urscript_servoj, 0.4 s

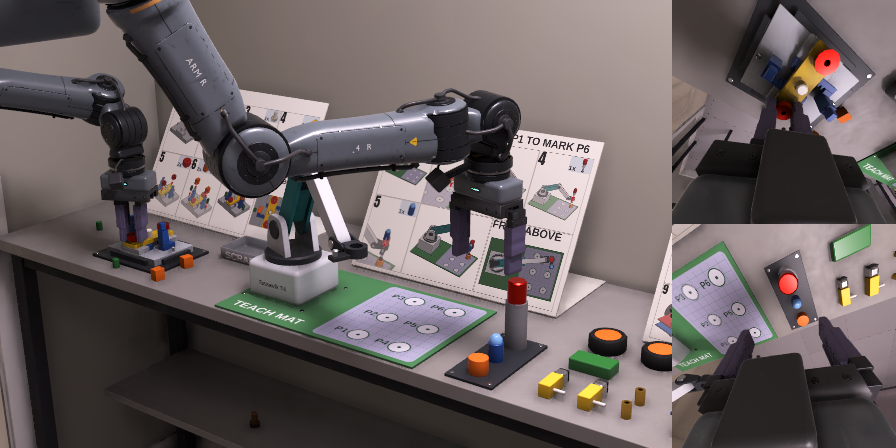R joints 21 6 16 74 -5 -96 -12, 538 -386 163, 0 0 -100, 0 -100 0, 94. L joints -1 33 -11 87 -72 -56 119, 345 343 54, 0 0 -100, 60 -80 0, 23. Torso joints 608. Base. Camera -558 -1399 732, 59 74 -33, 77 -63 -3
servoj([0.3665, 0.0986, 0.2742, 1.2910, -0.0866, -1.6705, -0.2046]) # right
rq_move(0) # right
servoj([-0.0242, 0.5798, -0.1937, 1.5121, -1.2555, -0.9761, 2.0856]) # left
rq_move(193) # left
set_torso([0.608])
set_base([0.000, 0.000, 0.0000])

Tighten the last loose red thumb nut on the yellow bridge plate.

servoj([0.0254, 0.6715, -0.3398, 1.5209, -1.2177, -0.8851, 1.6566]) # left
rq_move(216) # left
set_base([0.000, 0.000, 0.0005])
